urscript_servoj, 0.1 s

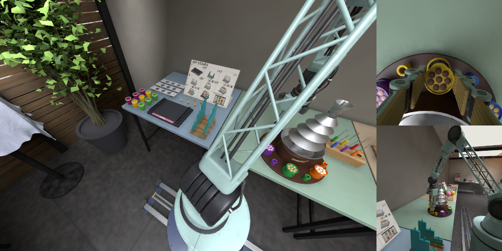R joints 109 30 122 0 28 103, -178 -592 851, 0 -1 -100, -53 -85 1, 50. Torso joints 14. Base. Camera 21 141 1443, 35 -59 -73, -86 -51 0
servoj([1.9082, 0.5207, 2.1295, -0.0032, 0.4811, 1.7983])
rq_move(183)
set_torso([0.014])
set_base([0.000, 0.000, 0.0000])

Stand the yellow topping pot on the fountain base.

servoj([1.9097, 0.5286, 2.1232, 0.0026, 0.4907, 1.7860])
rq_move(185)
